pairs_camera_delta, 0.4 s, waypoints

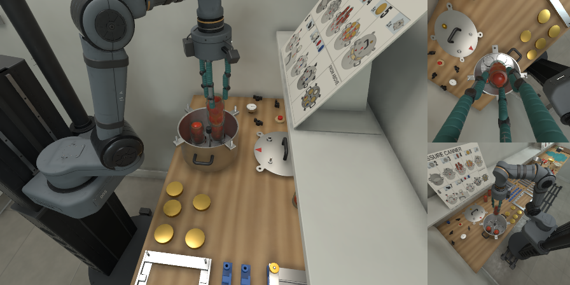R 3 -136 708, 5 70 71, -23 70 -68, 51. Base. Camera 712, -4 -70 -72

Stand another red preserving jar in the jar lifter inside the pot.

position x=-83 y=+20 z=+59 rotation rx=-0.1 ry=-8.7 rz=-8.4 grip=-10 | base forward=+0 left=+0 turn_left=+0.0
